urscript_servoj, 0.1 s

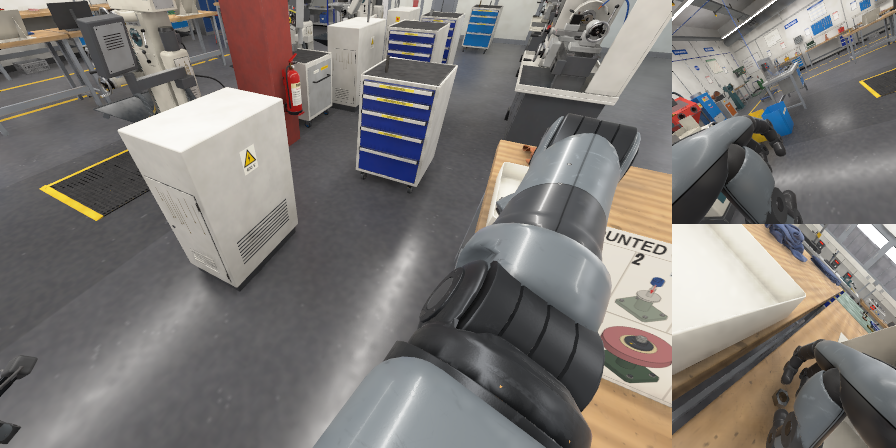R joints 18 102 -108 57 -53 44 -76, 32 -795 872, -2 3 -100, -90 -44 1, 17, tips 18 23 107, 26 70 109, 6 44 75, -13 41 67. L joints 66 74 -70 128 -147 87 -67, 528 189 1049, 33 -2 -94, -77 -58 -26, 26, tips 17 -17 108, 27 -76 109, 6 -44 75, -13 -40 66. Torso joints 741. Base. Head -49 43. Camera 105 -62 1502, 48 -55 -68, -75 -66 0
servoj([0.3102, 1.7850, -1.8874, 0.9922, -0.9257, 0.7643, -1.3351]) # right
rq_move(209) # right
set_thumb([0.018, 0.023, 0.107]) # right
set_index([0.026, 0.070, 0.109]) # right
set_middle([0.006, 0.044, 0.075]) # right
set_ring([-0.013, 0.041, 0.067]) # right
servoj([1.1511, 1.2949, -1.2163, 2.2380, -2.5682, 1.5206, -1.1650]) # left
rq_move(185) # left
set_thumb([0.017, -0.017, 0.108]) # left
set_index([0.027, -0.076, 0.109]) # left
set_middle([0.006, -0.044, 0.075]) # left
set_ring([-0.013, -0.040, 0.066]) # left
set_torso([0.741])
set_base([0.000, 0.000, 0.0000])
set_head([-0.8487, 0.7506])

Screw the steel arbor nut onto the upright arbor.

servoj([0.3073, 1.7715, -1.8878, 0.9834, -0.9262, 0.7599, -1.3287]) # right
rq_move(208) # right
set_index([0.026, 0.069, 0.109]) # right
set_thumb([0.017, -0.017, 0.109]) # left
set_middle([0.006, -0.043, 0.074]) # left
set_base([0.000, 0.000, 0.0005])
set_head([-0.8461, 0.7505])
